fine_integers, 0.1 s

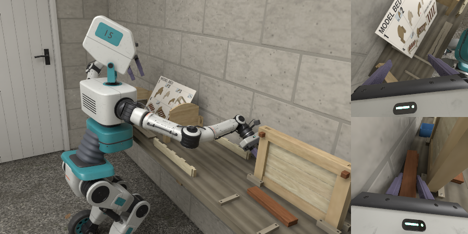R 501 -742 48, 8 -81 -58, -100 -5 -7, 48. L 405 292 269, 22 -36 -91, -85 -52 0, 128. Base. Camera -620 -1386 731, 59 72 -36, 78 -62 4
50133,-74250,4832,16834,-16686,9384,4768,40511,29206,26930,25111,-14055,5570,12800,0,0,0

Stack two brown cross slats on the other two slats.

49986,-73197,5432,16920,-16625,9425,3773,40501,29223,26930,25110,-14054,5575,12800,-5,0,0
